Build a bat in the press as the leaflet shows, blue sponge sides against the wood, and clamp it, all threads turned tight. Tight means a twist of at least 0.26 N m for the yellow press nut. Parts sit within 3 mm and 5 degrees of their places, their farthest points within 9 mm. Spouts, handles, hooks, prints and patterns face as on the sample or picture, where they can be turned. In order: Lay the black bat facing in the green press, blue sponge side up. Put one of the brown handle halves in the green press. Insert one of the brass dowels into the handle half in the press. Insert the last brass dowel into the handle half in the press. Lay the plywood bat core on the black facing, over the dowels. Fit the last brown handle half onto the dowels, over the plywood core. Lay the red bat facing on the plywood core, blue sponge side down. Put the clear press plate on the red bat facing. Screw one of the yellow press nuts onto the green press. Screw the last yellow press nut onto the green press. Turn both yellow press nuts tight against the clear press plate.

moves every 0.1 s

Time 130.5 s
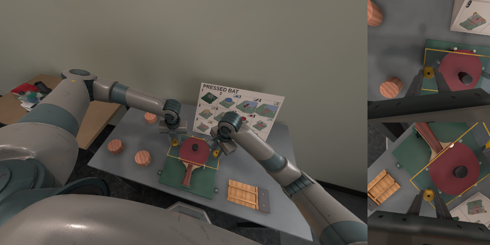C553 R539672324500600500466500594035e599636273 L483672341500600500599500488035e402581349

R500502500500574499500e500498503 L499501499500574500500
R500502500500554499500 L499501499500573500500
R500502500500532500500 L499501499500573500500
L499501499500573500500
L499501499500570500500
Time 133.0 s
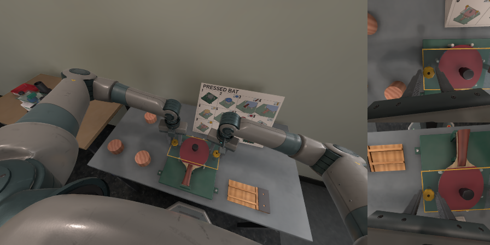C553 R539672324501600500408501539045e614610287 L483672341500600499600500494045e402581349

R500501499500428500500e506471514 L500501499501427500500
R500500499500428500500 L499501499501427500500
R500500499500428500500 L500501499500428500500e495515494
R500500499499429500500e503481509 L500501499500430500500
R500500499499430500500 L500501499500430500500
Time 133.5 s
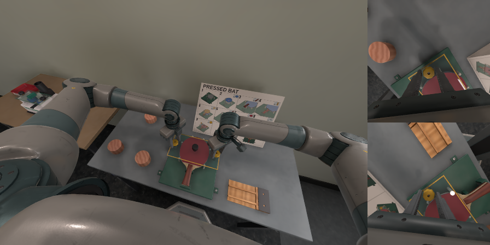C553 R539672324501600500416501446045e616600292 L483672341500600500561500579045e400589346

R499501499499430500500 L500501499500430500500
R499501499500429500500 L500501499500429500500
R499500499500428500500 L500501499500428500500e499514494
R500500499500428500500 L499501499500428500500
R500500499499428500500 L500501499501427500500
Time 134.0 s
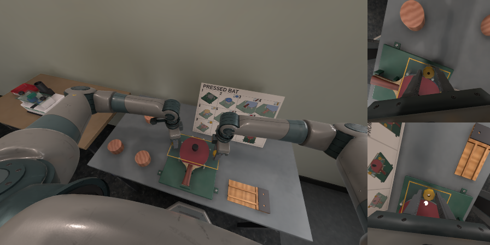C553 R539672324501600500497500400045e617593295 L483672341500600499470501595045e399595343

R501501499499428500500 L500501499501427500500
R500501499499427501500e499475510 L500500499500428500500
R500501500500427501500 L500500499500428500500
R500500499500428501500 L500500499500428500500
R500500499500428500500 L500501499500428500500e501516492
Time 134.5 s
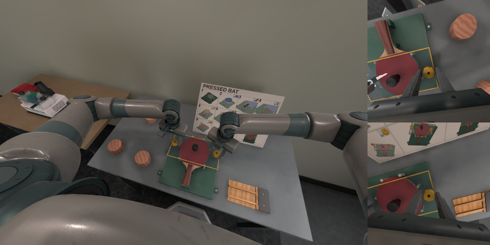C553 R539672324500600500582500442045e616584299 L483672341500600500404500527045e398603339

R500500499500428500500 L499501499500428500500
R500500499500428500500 L499501499500428500500
R499501499500428500500 L499501499500427500500
R500501499500437500500 L500501499500437500500
R500501499500458500500 L500501499501458500500
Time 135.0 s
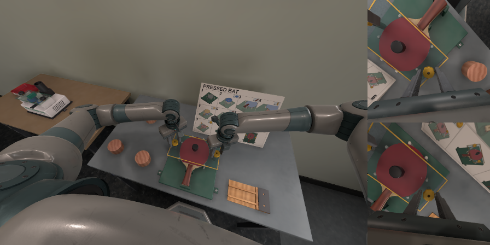C553 R539672324501600500595499532045e615577302 L483672341500600499421500438045e399611335

hold
hold
R500500499500498500500 L500501499500498500500
hold
hold
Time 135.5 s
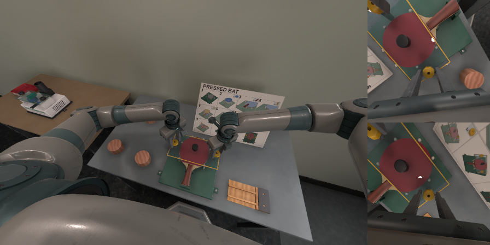C553 R539672324500600500590500543045e614575302 L483672341500600500429500430045e399613333

R500501499500500500487 L500500499500500500487
hold
L500501499
hold
R500501499500503500500e499497501 L500501499500503500500
R500501499500521500496e501501499 L500501499500520500496
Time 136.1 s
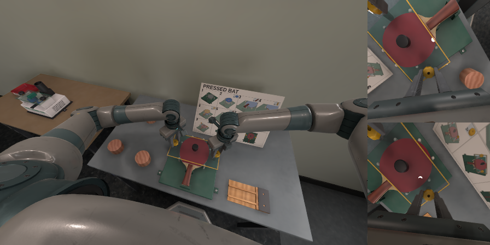C553 R539672324500600500591500541035e614575302 L483672341500600500428500431035e399613334

R500501499500543500500 L500501499500541500500
R500501499500562500500 L500501499500559500500e499478513
R500501499500572500500 L500501499500568500500
R500501499500575500500 L500501499500571500500
R500501499500577500500 L500501499500572500500
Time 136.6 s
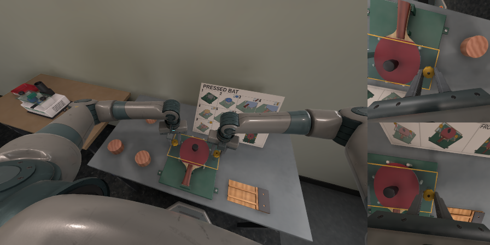C553 R539672324500600500592500460035e616581300 L483672341500600500400500503035e398606337

R500501499500577500500 L500501499500572500500
R499501499501577500500 L499500499500572500500
R499501499501576499500e501519492 L499500499500573500500e501477512
R499501499500576499500 L499500499500573500500
R499501499500576499500 L499500499500573500500
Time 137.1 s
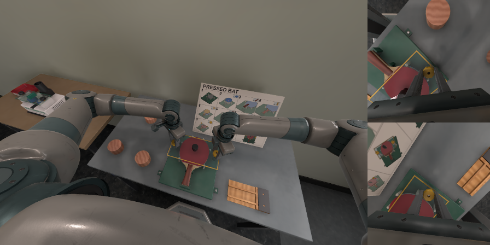C553 R538672324500600500512500401035e617590296 L483672341500600500447500585035e398599341

R499501499500577499500 L499500499500572500500
R499501499500577499500 L499500499500572500500
R499501500500577499500e498521491 L499500499500572500500e504479510
R499501500500577499500 L499500499500572500500
R499501500500576499500 L499500500500573500500
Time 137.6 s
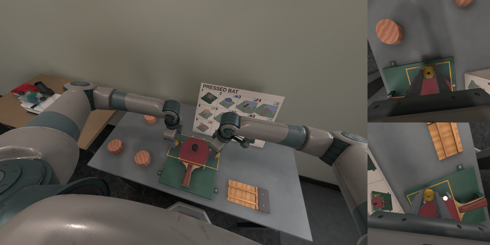C553 R538672324500600500420500439035e616600292 L483672341500600500541500591035e399591345

R500501500500576499500 L499500500500573500500
R500501500500576499500 L499500500500573500500
R500501500500577499500e494523490 L499500500500572500500e506479509
R500501500500577499500 L499500500500572500500
R500500500500577499500 L499500500500572500500
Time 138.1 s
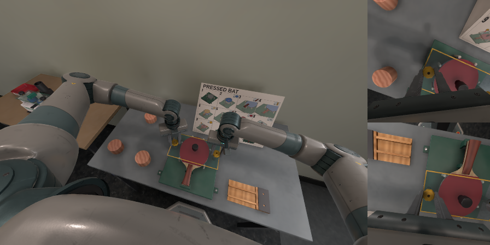C553 R539672324500600500407500537035e615610287 L483672341500600500599500517035e401584348

R500500500500577499500 L499500500500572500500
R500500500500577499500 L499500500500573500500
R500500500500576499500e487526488 L499500500500573500500e508478508
R500500500500576499500 L500500500500573500500
R500500500500574499500 L500500500500572500500
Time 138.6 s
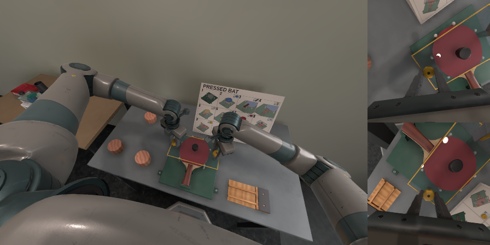C553 R539672324500600500485500599035e610621281 L483672341500600500568500427035e404577350

R500500500500556499500 L500500500500572500500
R500500500500534500500 L500500500500570500500
L500500500500553500500
hold
L500499500500513500500
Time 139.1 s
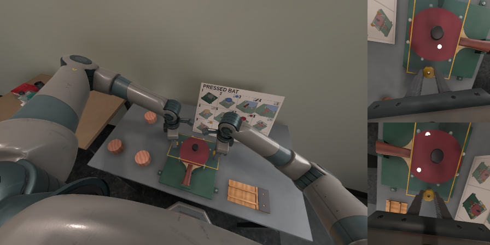C553 R539672324500600500525500597035e607627278 L483672341500600500501500400035e406572352

hold
hold
hold
R500500499500499500510 L500499500501500500510
hold
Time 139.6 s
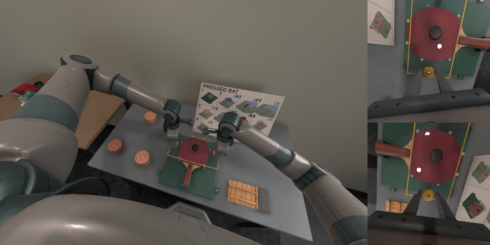C553 R539672324500600500525500597045e607627278 L483672341500600500499500400045e406571352

hold
hold
R499501499500490500500e504491506 L499501498500490500500
R499501499500469500500 L499501498500469500500
R500500499500449500500 L500501498500449500500
R500500500500435500500e519460522 L500501499500435500500e494512496
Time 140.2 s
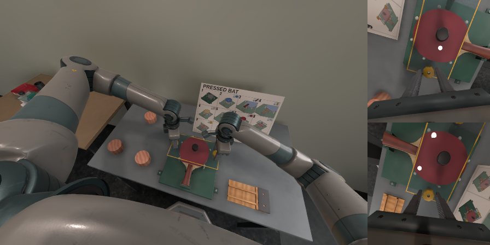C553 R539673324500600500500500600045e609624280 L483672341500600500523500403045e406573351

R500500499500430500500e520456523 L500501499500430500500
R500500499500429500500 L500500499500428499500
R500501498499428500500 L500501499500428500500
R500500499499428500500 L500500499500428500500
R500500499499428500500e508470515 L500501499500428500500
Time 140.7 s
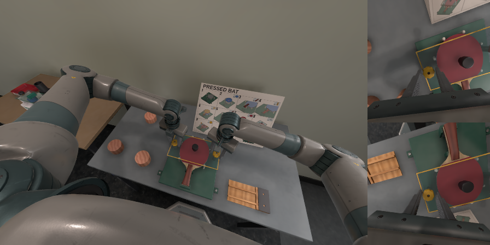C553 R538672324501600500418500557045e614610287 L483672341500600499593500463045e403580349

R500500500499428500500 L500500500501428500500
R500501499499428500500 L499501499501428500500
R500501499500429500500 L499500499500429500500e495513494
R500500499500430501500e503481508 L499501499500430500500
R500500499500430501500 L500501499500429500500
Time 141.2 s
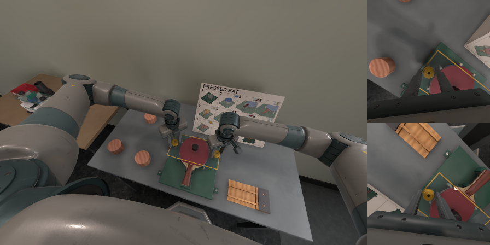C553 R539672324501600500406501465045e616600292 L483672341500600500583500556045e400586346

R500500499499429500500 L500501499500429500500
R500501499500428500500 L500501499500428500500
R500500499500428500500 L500501499500428500500
R500500499500428500500 L500501499500428500500e498515493
R500500499500428500500 L500501499500428500500
